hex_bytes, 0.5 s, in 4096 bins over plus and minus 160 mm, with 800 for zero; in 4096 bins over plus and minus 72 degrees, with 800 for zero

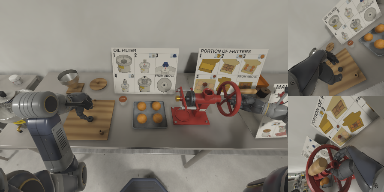R 431 491 390, -99 4 12, 12 49 86, 27, tips 14 26 124, 23 67 125, 5 69 126, -10 43 56, -22 42 51. L -249 455 292, 0 100 -1, 0 -1 -100, 38, tips 15 -20 124, 23 -73 126, 7 -74 125, -10 -40 66, -22 -39 60. Base. Head 0 50. Camera 1478, 0 77 64, 100 0 0

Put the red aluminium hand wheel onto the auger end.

7FE7D096E8417FF807DF78008008008008008008008008008008008008008008008008067FE800800800997800800800800800800800800800800800800800800800800800800800800
